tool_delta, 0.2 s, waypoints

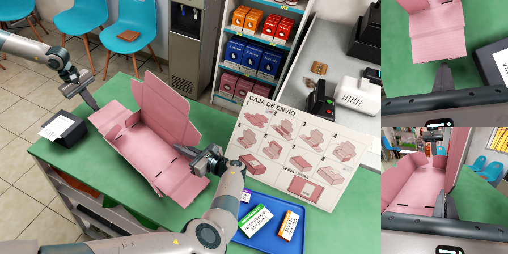R -3 825 630, -72 30 62, 65 1 76, 3. L -352 836 819, 39 92 -8, -64 21 -74, 0. Base. Camera 888, 4 75 66, 100 -6 0

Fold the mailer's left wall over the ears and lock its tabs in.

R500500499500502499497 L512502521500500500500 B500500500
